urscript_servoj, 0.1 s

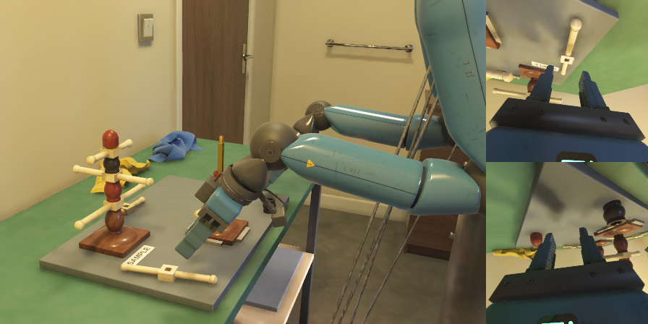R joints 9 -28 120 37 -64 -57, 380 -142 66, 54 46 -70, -64 76 0, 42. L joints 6 -31 131 -2 -64 3, 373 255 95, 58 9 -81, -16 99 0, 45. Torso joints 721. Base. Camera 66 898 480, 31 -90 -32, -94 -34 4
servoj([0.1584, -0.4879, 2.1008, 0.6393, -1.1242, -0.9944]) # right
rq_move(140) # right
servoj([0.1130, -0.5382, 2.2910, -0.0313, -1.1234, 0.0481]) # left
rq_move(132) # left
set_torso([0.721])
set_base([0.000, 0.000, 0.0000])

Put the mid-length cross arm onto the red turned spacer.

servoj([0.1576, -0.4873, 2.1005, 0.6387, -1.1241, -0.9934]) # right
servoj([0.1116, -0.5228, 2.2622, -0.0327, -1.1107, 0.0506]) # left
set_base([0.000, 0.000, -0.0002])
